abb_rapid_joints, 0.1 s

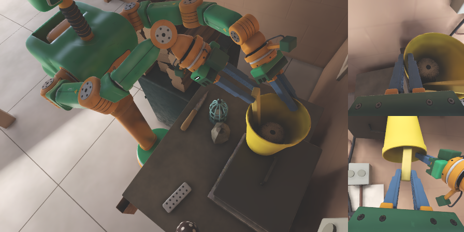R joints 111 -4 -71 55 -124 77 -125, 555 52 469, 81 19 -56, -14 98 12, 21. L joints 101 20 -84 44 -101 50 20, 651 130 383, 79 -20 -58, -17 -98 10, 8. Torso joints 942. Camera 608 -222 870, -37 30 -88, 81 57 -15
T_ROB_R: MoveAbsJ [110.6,-4.4,-70.6,55.0,-124.0,77.4,-125.1], vmax, fine, tool0;
T_ROB_R: g_MoveTo 20.9;
T_ROB_L: MoveAbsJ [100.7,19.9,-83.7,43.9,-101.4,50.3,20.4], vmax, fine, tool0;
T_ROB_L: g_MoveTo 7.9;
Set_torso [942.0];

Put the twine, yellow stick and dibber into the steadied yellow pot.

T_ROB_R: MoveAbsJ [108.6,-4.7,-72.3,55.8,-124.8,76.7,-124.3], vmax, fine, tool0;
T_ROB_R: g_MoveTo 15.0;
T_ROB_L: MoveAbsJ [100.5,19.9,-83.8,43.8,-101.6,49.9,20.3], vmax, fine, tool0;
T_ROB_L: g_MoveTo 5.3;
